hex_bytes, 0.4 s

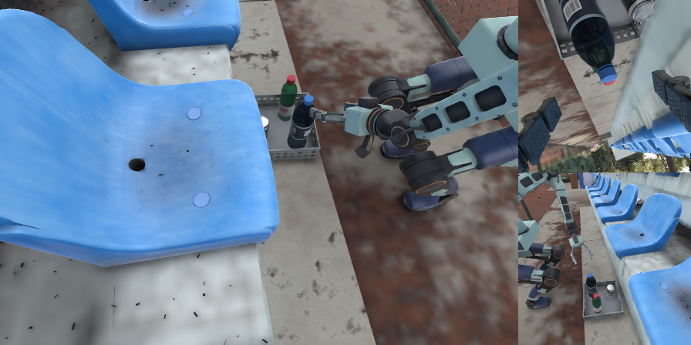R 234 626 522, -34 63 70, -93 -15 -32, 108. Camera 1049, 3 89 45, 100 -3 0

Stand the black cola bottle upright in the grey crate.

7DA80B7DB800800800372
